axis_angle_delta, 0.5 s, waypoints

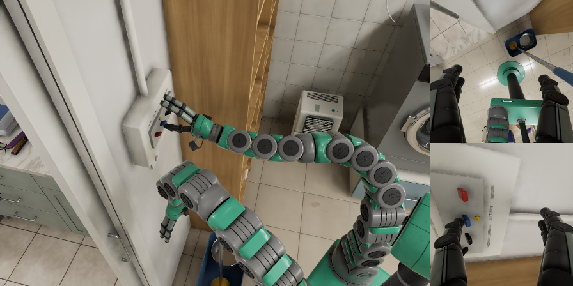R 724 82 1470, 90 39 17, -23 9 97, 126, tips 0 -75 145, 12 74 147, -12 74 147. L 559 214 1161, 0 0 -100, 0 -100 0, 126, tips 0 75 145, 12 -74 147, -12 -74 147. Camera 99 536 2242, 44 -47 -77, -73 -68 0

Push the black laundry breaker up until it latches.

right position: 2.3 -4.8 -3.0; thumb: 0.0 0.1 0.0; index: 0.0 0.0 0.0; middle: 0.0 0.0 0.0
